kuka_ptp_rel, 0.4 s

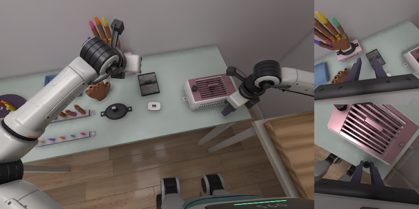R joints 85 34 -88 104 -94 90 40, 437 -125 40, -1 0 -100, 49 -87 0, 25. L joints 102 58 -92 103 -102 69 37, 591 267 181, 55 -11 -83, -19 -98 0, 40. Torso joints 295. Camera 214 187 642, 42 -2 -91, -7 -100 -2

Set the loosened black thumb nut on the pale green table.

R: PTP_REL {A1 -1.99, A2 -0.09, A3 -1.33, A4 -0.28, A5 -2.51, A6 -2.09, A7 0.05}
R: GRIP(41.7)
L: PTP_REL {A1 -0.03, A2 -0.04, A3 -0.01, A4 -0.08, A5 0.02, A6 -0.02, A7 -0.04}
